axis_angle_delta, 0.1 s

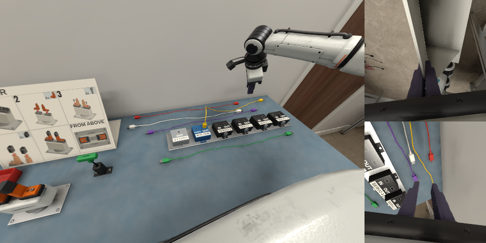R 535 -527 1015, 20 -48 -85, 82 -40 41, 28. L 18 616 809, -21 -49 -85, 96 5 -27, 3. Base. Head -20 46. Camera 146 -28 1332, 65 -24 -72, -34 -94 0

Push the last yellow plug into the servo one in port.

right position: 0.6 -3.0 -0.3; rotation: -0.63 0.45 0.63 9.5
left position: 0.0 0.0 0.1; rotation: -0.23 0.97 0.01 0.1; gripper: 0.0
head: 0.1 -0.1
